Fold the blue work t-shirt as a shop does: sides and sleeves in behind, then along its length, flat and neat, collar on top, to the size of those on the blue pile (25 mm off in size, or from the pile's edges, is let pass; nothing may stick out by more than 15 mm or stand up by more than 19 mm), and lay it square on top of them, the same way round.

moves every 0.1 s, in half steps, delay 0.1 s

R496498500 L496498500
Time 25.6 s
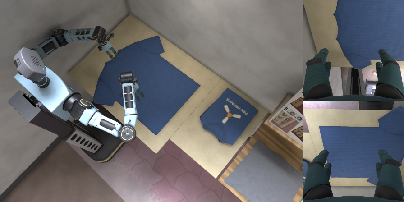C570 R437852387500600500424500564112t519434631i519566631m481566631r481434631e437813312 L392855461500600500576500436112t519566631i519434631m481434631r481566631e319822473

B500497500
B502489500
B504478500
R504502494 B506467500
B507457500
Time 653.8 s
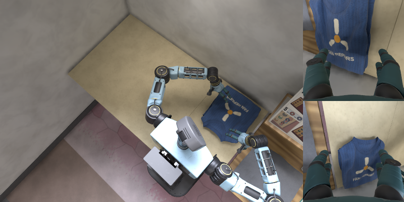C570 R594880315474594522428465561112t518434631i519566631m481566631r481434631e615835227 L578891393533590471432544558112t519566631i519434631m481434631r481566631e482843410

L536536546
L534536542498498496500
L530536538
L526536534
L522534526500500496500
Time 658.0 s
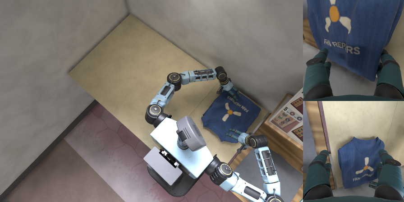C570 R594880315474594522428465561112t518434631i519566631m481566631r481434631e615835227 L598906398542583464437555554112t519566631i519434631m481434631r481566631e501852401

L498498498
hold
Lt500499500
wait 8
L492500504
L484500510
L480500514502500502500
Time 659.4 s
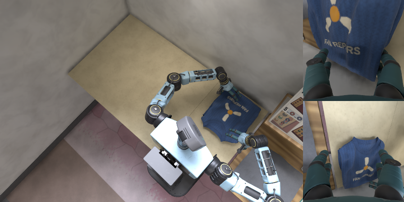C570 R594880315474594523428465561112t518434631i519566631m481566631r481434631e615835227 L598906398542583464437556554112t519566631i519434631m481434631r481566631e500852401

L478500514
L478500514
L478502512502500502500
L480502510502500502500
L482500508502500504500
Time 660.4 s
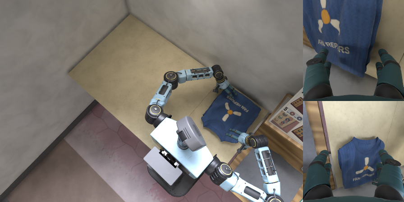C570 R594880315474594522428465561112t518434631i519566631m481566631r481434631e615835227 L591907402539585466435552555112t519565631i519434631m481434631r481566631e496851404

L478502486502500502500
L470502478502500504500
L466500470502500504500
L462502464502500504500e466494512
L458502458502500504500
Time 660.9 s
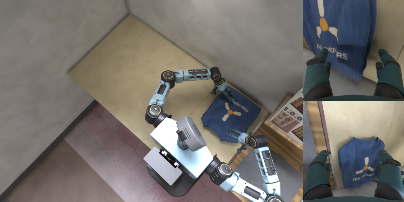C570 R594880315474594522428465561112t518434631i519566631m481566631r481434631e615835227 L587908399538587468434550556112t519565631i519434631m481434631r481566631e491851405

L456502454502500504500
L456502454
L468502464502502502500
hold
hold
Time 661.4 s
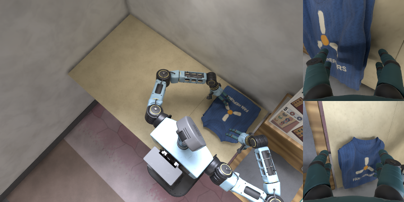C570 R594880315474594522428465561112t518434631i519566631m481566631r481434631e615835227 L579908391536588470433547557112t519565631i519434631m481434631r481566631e483851407

hold
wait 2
L502496496
L506496492498500498500
L510494488496500496500
L512496486
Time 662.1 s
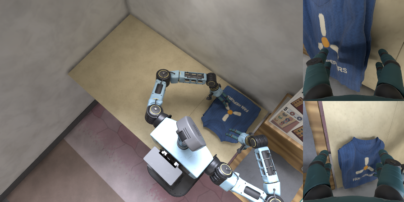C570 R594880315474594522428465561112t518434631i519566631m481566631r481434631e615835227 L579908390536588469433547557112t519565631i519434631m481434631r481566631e483851407

L512494486496500496500
L512494488496500496500
L512494490496500494500
L512496490496500494500
L510496490496500494500
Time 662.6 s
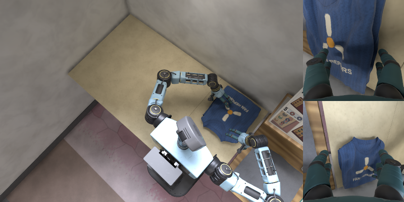C570 R594880315474594522428465561112t518434631i519566631m481566631r481434631e615835227 L582907388538586467434551556112t519565631i519434631m481434631r481566631e485852407

L510496488496500494500
L510494488496500494500
L510494488496500494500
L510494490496500494500
L510496492496498494500
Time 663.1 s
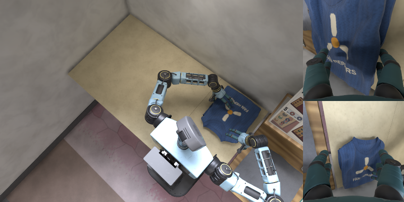C570 R594880315474594522428465561112t518434631i519566631m481566631r481434631e615835227 L585907386541584465436554555112t519565631i519434631m481434631r481566631e486853406

L510496492496498494500
L508496492496500494500
L506496494496500496500
L502498496
Lt500501500
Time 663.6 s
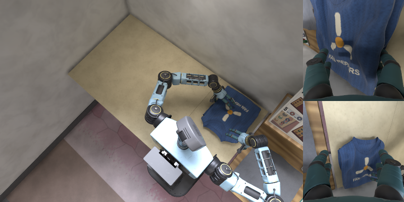C570 R594880315474594522428465561112t518434631i519566631m481566631r481434631e615835227 L587906384544581462438558553112t519566631i519434631m481434631r481566631e486854406

Lr500499500
hold
hold
Lt500499501
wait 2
Lt500499500
Lt500499500
hold
L496498500r500499501
L492500504502500500500
L486500510502500502500
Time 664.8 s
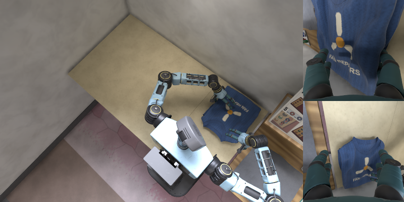C570 R594880315474594522428465561112t518434631i519566631m481566631r481434631e615835227 L587906384545581462438559552112t519566631i519434631m481434631r481566631e486854406

L482502512504500504500
L478502514504500504500
L478502512504500504500
L478502512504500504500r500500499e492488506
L480502510504500506500
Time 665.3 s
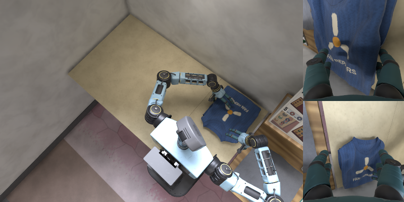C570 R594880315474594522428465561112t518434631i519566631m481566631r481434631e615835227 L584906386543583464437556554112t519566631i519434631m481434631r481565632e484853406

L482502508
L484502506504500504500r500501500
L484502504504500504500
L484502502504500504500
L484502498
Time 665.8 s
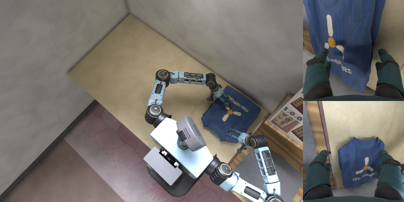C570 R594880315474594522428465561112t518434631i519566631m481566631r481434631e615835227 L581907388540585466435553555112t519566631i519434631m481434631r481566631e482851407

L482502490502500504500
L476502484502500504500
L470502476504500504500
L466502470
L460502462502502504500
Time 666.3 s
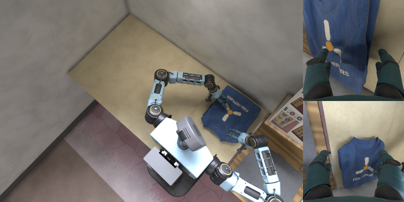C570 R594880315474594522428465561112t518434631i519566631m481566631r481434631e615835227 L577908386538587468434550556112t519566631i519434631m481434631r481566631e480851408

L458502456502502504500
L456502452
L458502452502500502500
L468500464
hold
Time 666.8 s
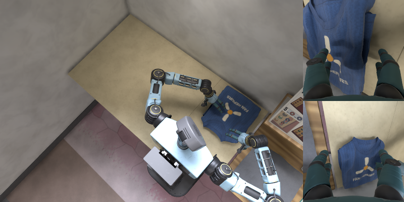C570 R594880315474594522428465561112t518434631i519566631m481566631r481434631e615835227 L569908378536588469433548557112t519566631i519434631m481434631r481566631e474851409

hold
L496500498
hold
hold
L506498498
L512496498498500498500
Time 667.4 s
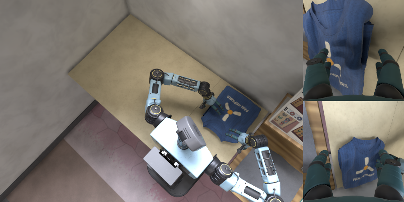C570 R594880315474594522428465561112t518434631i519566631m481566631r481434631e615835227 L567908376536588469433547557112t519566631i519434631m481434631r481566631e473851409

L518494496
L520494496496500496500
L518494494496500496500
L516494492496500494500
L514496492496500494500
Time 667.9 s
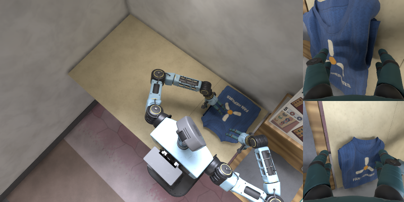C570 R594880315474594522428465561112t518434631i519566631m481566631r481434631e615835227 L571908375537587468434549556112t519566631i519434631m481434631r481566631e475851408

L512496490496500494500
L512496490496500494500
L512494490496500494500
L510494490496500494500
L510494490494500494500
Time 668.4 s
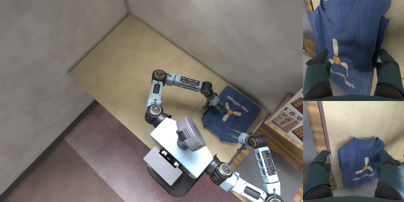C570 R594880315474594522428465561112t518434631i519566631m481566631r481434631e615835227 L574907373541585466436553555112t519566631i519434631m481434631r481566631e477852408

L508496490494500494500
L510496492494500492500
L508496492494500492500e502500500
L508494492494500492500
hold
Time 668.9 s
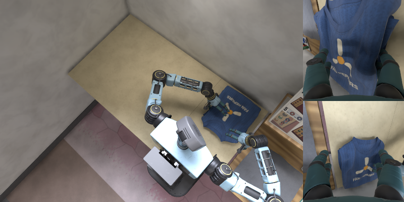C570 R594880315474594522428465561112t518434631i519566631m481566631r481434631e615835227 L576906372544582462438558553112t519566631i519434631m481434631r481566631e477853407

hold
Lr500499500
L498500500
L492500504502500502500
L484502510504500504500
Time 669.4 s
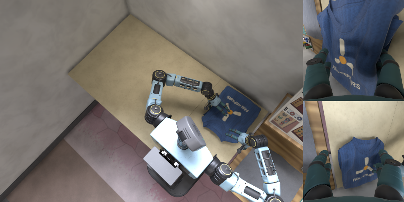C570 R594880315474594522428465561112t518434631i519566631m481566631r481434631e615835227 L577906371546580461439560552112t519566631i519434631m481434631r481566631e477853408

L478502514504500506500
L474504514506500506500
L474504514504500506500
L476504512504500506500
L478502510504500506500
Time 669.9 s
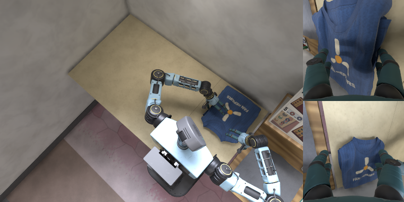C570 R594880315474594522428465561112t518434631i519566631m481566631r481434631e615835227 L573906374543583463437556554112t519566631i519434631m481434631r481566631e475852408

L482502506504500504500
L484502502504500504500
L486502498504500504500
L484502494
L480502488
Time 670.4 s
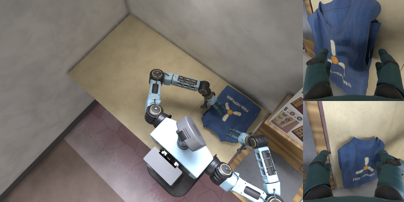C570 R594880315474594522428465561112t518434631i519566631m481566631r481434631e615835227 L570907375540585466435553555112t519566631i519434631m481434631r481566631e473851408

L476502480502500502500
L474502474502500502500
L470502468502500502500
L466502464502500502500
L464502462502500502500
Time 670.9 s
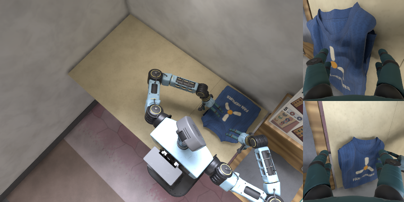C570 R594880315474594522428465561112t518434631i519566631m481566631r481434631e615835227 L565908371539586467435551556112t519566631i519434631m481434631r481566631e470851409

L464500462
L472500470
hold
hold
hold
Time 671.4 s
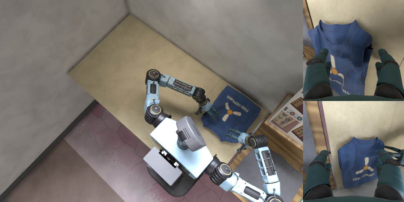C570 R594880315474594522428465561112t518434631i519566631m481566631r481434631e615835227 L560908365539586468434550556112t519566631i519434631m481434631r481566631e467851408

hold
L502498496
L506496492
L510496490498500498500
L512496490
L512496488498500496500
